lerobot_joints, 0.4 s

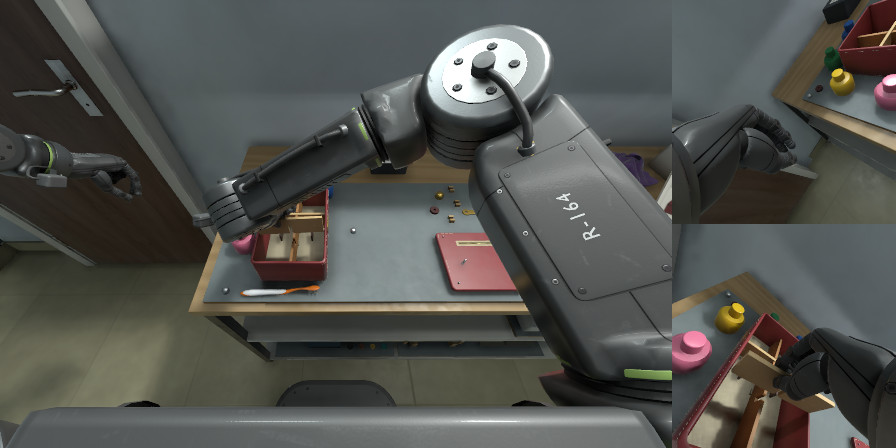R joints 110 -10 -113 99 67 -81 120, 455 127 903, 10 -4 -99, 99 -11 10, 0, tips 11 32 103, 20 43 105, 5 45 105, -9 36 47, -18 35 43. L joints 79 87 -75 99 95 -57 -9, 496 438 944, 0 0 -100, -94 34 0, 3, tips 12 -32 105, 20 -47 105, 6 -47 105, -8 -33 56, -18 -33 50. Torso joints 648. Base. Head 0 52. Camera 128 3 1311, 61 0 -79, 0 -100 0
{"right_j1.pos": 110.2, "right_j2.pos": -9.8, "right_j3.pos": -113.4, "right_j4.pos": 98.5, "right_j5.pos": 66.9, "right_j6.pos": -80.7, "right_j7.pos": 119.7, "right_grip.pos": 0, "right_thumb_x.pos": 11.1, "right_thumb_y.pos": 32.3, "right_thumb_z.pos": 103.3, "right_index_x.pos": 20.3, "right_index_y.pos": 42.9, "right_index_z.pos": 105.3, "right_middle_x.pos": 5.1, "right_middle_y.pos": 45.2, "right_middle_z.pos": 105.0, "right_ring_x.pos": -8.7, "right_ring_y.pos": 35.5, "right_ring_z.pos": 47.3, "right_little_x.pos": -18.3, "right_little_y.pos": 35.2, "right_little_z.pos": 42.5, "left_j1.pos": 78.5, "left_j2.pos": 86.8, "left_j3.pos": -75.3, "left_j4.pos": 99.2, "left_j5.pos": 95.2, "left_j6.pos": -56.6, "left_j7.pos": -9.0, "left_grip.pos": 4, "left_thumb_x.pos": 12.5, "left_thumb_y.pos": -31.6, "left_thumb_z.pos": 104.6, "left_index_x.pos": 19.6, "left_index_y.pos": -47.0, "left_index_z.pos": 104.9, "left_middle_x.pos": 5.8, "left_middle_y.pos": -47.1, "left_middle_z.pos": 105.0, "left_ring_x.pos": -8.3, "left_ring_y.pos": -33.4, "left_ring_z.pos": 55.8, "left_little_x.pos": -17.7, "left_little_y.pos": -32.7, "left_little_z.pos": 49.7, "t1.pos": 647.7, "forward.pos": 0.0, "left.pos": 0.0, "turn_left.pos": 0.0, "pan.pos": 0.0, "tilt.pos": 51.9}

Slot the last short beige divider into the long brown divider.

{"right_j1.pos": 105.1, "right_j2.pos": -8.1, "right_j3.pos": -114.2, "right_j4.pos": 99.6, "right_j5.pos": 60.8, "right_j6.pos": -80.3, "right_j7.pos": 122.7, "right_grip.pos": 0, "right_thumb_x.pos": 18.7, "right_thumb_y.pos": 71.2, "right_thumb_z.pos": 76.5, "right_index_x.pos": 12.9, "right_index_y.pos": 20.0, "right_index_z.pos": 91.6, "right_middle_x.pos": 3.7, "right_middle_y.pos": 26.0, "right_middle_z.pos": 92.2, "right_ring_x.pos": -8.9, "right_ring_y.pos": 35.7, "right_ring_z.pos": 47.3, "right_little_x.pos": -18.1, "right_little_y.pos": 35.2, "right_little_z.pos": 42.4, "left_j1.pos": 78.6, "left_j2.pos": 86.8, "left_j3.pos": -75.2, "left_j4.pos": 99.2, "left_j5.pos": 95.2, "left_j6.pos": -56.7, "left_j7.pos": -9.0, "left_grip.pos": 4, "left_thumb_x.pos": 12.3, "left_thumb_y.pos": -32.2, "left_thumb_z.pos": 104.0, "left_index_x.pos": 20.0, "left_index_y.pos": -46.4, "left_index_z.pos": 105.3, "left_middle_x.pos": 5.8, "left_middle_y.pos": -47.2, "left_middle_z.pos": 105.1, "left_ring_x.pos": -8.3, "left_ring_y.pos": -33.5, "left_ring_z.pos": 56.0, "left_little_x.pos": -17.3, "left_little_y.pos": -32.7, "left_little_z.pos": 50.4, "t1.pos": 647.0, "forward.pos": -0.1, "left.pos": -0.2, "turn_left.pos": 0.0, "pan.pos": 0.0, "tilt.pos": 51.9}
